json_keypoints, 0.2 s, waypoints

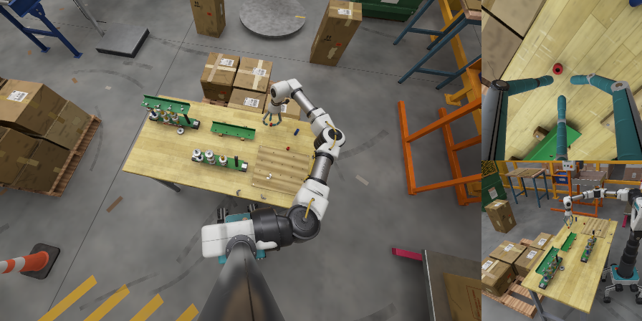R 662 -292 57, 0 1 -100, -97 22 0, 33, tips 0 -23 200, 20 12 199, -20 12 199. Base. Camera 45 -16 1047, 36 -4 -93, -13 -99 0
{"arm": {"points": [662.7, -292.9, 177.5, 688.5, -297.9, 57.4, 636.5, -286.0, 57.5], "thumb": [0.0, -22.9, 199.7], "index": [19.7, 11.9, 199.4], "middle": [-20.2, 11.8, 199.0]}, "base": [0.0, 0.0, 0.000]}

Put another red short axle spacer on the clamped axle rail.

{"arm": {"points": [675.2, -308.4, 169.5, 701.9, -314.5, 49.7, 649.7, -302.7, 49.4], "index": [19.8, 12.0, 199.4], "middle": [-20.1, 11.9, 199.0]}, "base": [0.1, -0.1, 0.000]}
